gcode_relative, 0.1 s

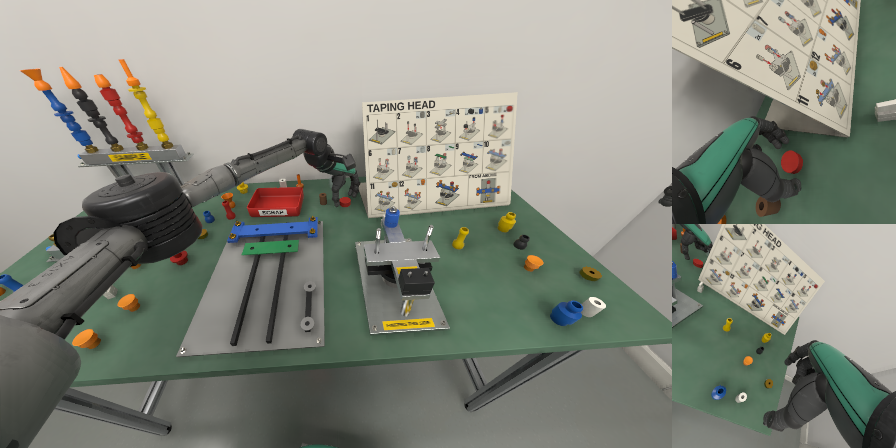R 459 -379 216, -1 0 -100, 98 18 -1, 53, tips 15 0 124, 15 93 125, 6 44 74, -10 40 66, -22 39 60. L 723 121 19, -2 0 -100, -86 50 2, 55, tips 15 -12 125, 24 -82 125, 6 -82 126, -10 -40 66, -21 -39 60. Base. Head 12 31. Camera 165 18 404, 74 18 -65, 20 -98 -4

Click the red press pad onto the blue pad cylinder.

T2 G91 G1 X0.2 Y0.2 Z-1.5 A0.0 B0.0 C0.0 S55.4
